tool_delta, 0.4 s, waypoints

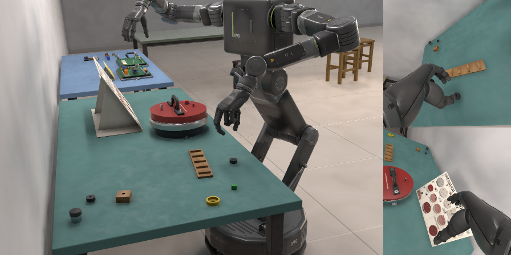R -251 251 1931, 0 100 0, -54 0 -84, 96, tips 15 -12 123, 21 106 124, 4 106 125, -13 107 122, -28 104 102. L 101 492 1335, 0 100 0, 87 0 50, 39, tips 15 -20 124, 24 -74 126, 6 -74 125, -10 -40 66, -21 -39 60. Base. Camera 609, -2 34 94, 100 5 0

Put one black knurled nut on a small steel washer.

R500500500t500500500i500500500m500500500r500500500l500500500 L471499565500500487499t500500500i501500500m500500500r500499499l500500500 B500500500
